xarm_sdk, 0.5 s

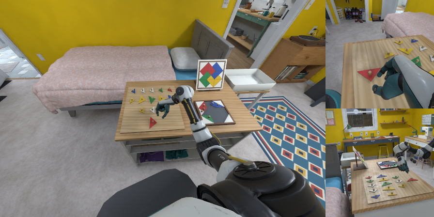R 493 -201 70, -31 40 -87, 81 59 -2, 12, tips 15 28 125, 16 65 125, 6 44 74, -10 40 66, -21 39 59. Base. Camera 100 -36 636, 59 -27 -76, -39 -92 3
arm.set_servo_cartesian([492.9, -201.4, 70.3, -178.9, -30.1, 125.8])
arm.set_gripper_position(106)
arm.move_thumb(14.8, 27.7, 124.6)
arm.move_index(15.6, 65.3, 125.3)
arm.move_middle(6.3, 44.0, 74.1)
arm.move_ring(-9.6, 40.5, 66.1)
arm.move_little(-21.4, 38.7, 59.5)
base.move(0.0, 0.0, 0.0)

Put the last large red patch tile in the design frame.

arm.set_servo_cartesian([497.7, -149.0, 55.3, -179.7, -34.2, 125.7])
arm.set_gripper_position(104)
arm.move_thumb(14.9, 27.6, 124.6)
arm.move_index(15.5, 65.5, 125.3)
arm.move_middle(6.2, 44.0, 73.8)
arm.move_ring(-9.7, 40.5, 65.9)
arm.move_little(-21.0, 39.2, 59.2)
base.move(0.1, 0.0, 0.0)
